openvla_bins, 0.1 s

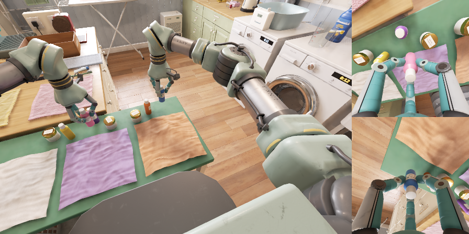R -67 -118 693, 0 66 75, -93 27 -24, 25, tips 0 -20 146, 19 11 147, -17 10 146. L -354 -5 587, 0 66 75, 86 -38 34, 25, tips 0 21 146, 18 -10 147, -17 -10 146. Base. Head -21 48. Camera 555, 0 -66 -75

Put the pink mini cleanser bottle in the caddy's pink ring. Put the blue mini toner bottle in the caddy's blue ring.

134 134 121 128 128 128 18 128 128 128 128 128 128 128 128 128 139 134 122 128 130 130 18 128 127 127 127 128 127 129 128 127 128 128 128 128 128
